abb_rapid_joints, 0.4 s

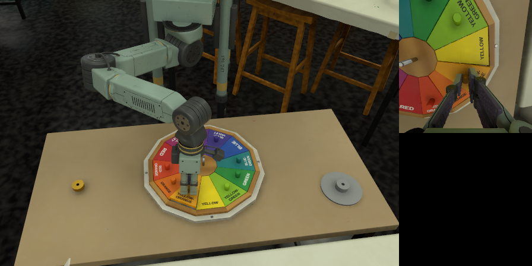R joints 38 103 -81 98 -81 96 -35, 741 103 51, 9 -3 -100, 99 12 9, 13. Torso joints 589. Base. Camera 1287 205 830, -69 -9 -72, -14 99 0
MoveAbsJ [38.2,103.0,-80.9,98.5,-81.2,95.9,-35.2], vmax, fine, tool0;
g_MoveTo 12.8;
Set_torso [588.9];
Set_base [0.0,0.0,0.0];

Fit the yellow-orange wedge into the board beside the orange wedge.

MoveAbsJ [36.9,101.5,-81.3,94.2,-78.2,97.6,-37.7], vmax, fine, tool0;
g_MoveTo 7.5;
Set_base [-0.1,0.1,0.0];
